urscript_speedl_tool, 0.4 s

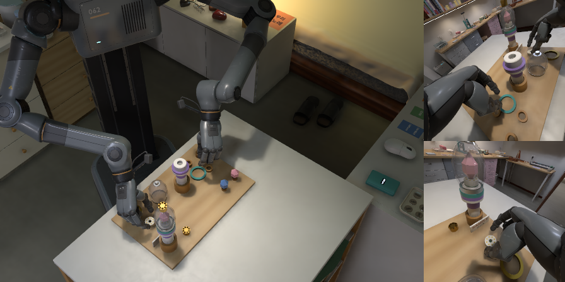R -209 1230 758, 45 89 -4, -23 7 -97, 24, tips 17 18 123, 26 74 125, 6 44 75, -13 40 67. L -45 1196 954, -22 97 -6, -29 -1 96, 5, tips 17 -30 124, 25 -61 125, 6 -44 75, -13 -40 67. Camera 1279, -1 76 65, 100 1 0

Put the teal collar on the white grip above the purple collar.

speedl(in_tool([0.000, 0.000, 0.000, 0.00, 0.00, 0.00]), a=5) # right
rq_move(190) # right
set_thumb([0.000, 0.000, 0.000]) # right
set_index([0.000, 0.000, 0.000]) # right
set_middle([0.000, 0.000, 0.000]) # right
set_ring([0.000, 0.000, 0.000]) # right
speedl(in_tool([0.005, -0.006, 0.068, 0.01, -0.34, 0.27]), a=5) # left
rq_move(146) # left
set_thumb([0.000, 0.043, 0.000]) # left
set_index([0.003, -0.044, 0.000]) # left
set_middle([0.000, 0.000, 0.000]) # left
set_ring([0.000, 0.000, 0.000]) # left
